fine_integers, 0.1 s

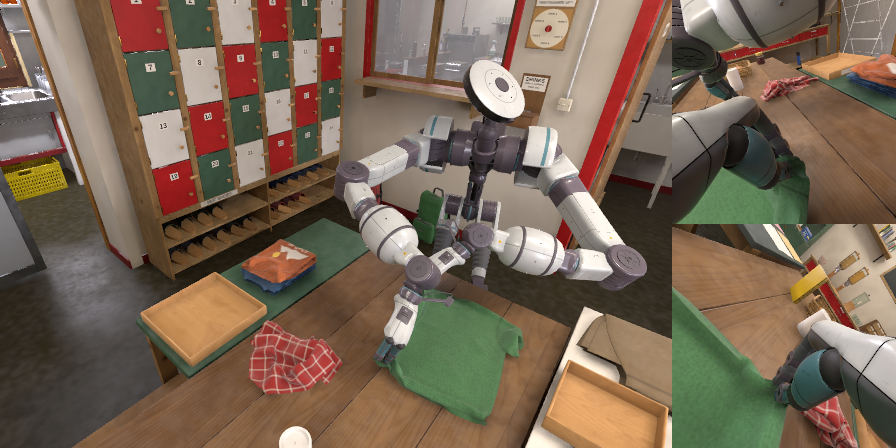R 950 -141 66, 8 -31 -95, 99 -4 10, 0, tips 21 46 154, 32 63 155, 6 62 154. L 631 -114 84, -3 -38 -92, -91 39 -14, 4, tips 20 -47 153, 29 -68 155, 6 -73 154. Base. Camera 1667 -10 902, -80 -32 -51, -38 93 2
95007,-14109,6590,20642,19583,-2229,0,2119,4649,15423,3179,6329,15520,621,6207,15432,63124,-11370,8357,15464,-24215,4597,363,1997,-4651,15326,2944,-6802,15533,555,-7305,15355,0,0,0

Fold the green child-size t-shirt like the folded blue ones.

95305,-12674,6985,19973,19463,-3191,0,2384,6946,14636,2923,4818,14942,656,5722,15187,63372,-9343,9184,15197,-23241,5535,0,2363,-6568,14671,2891,-5301,14935,597,-6915,15162,-1,1,2
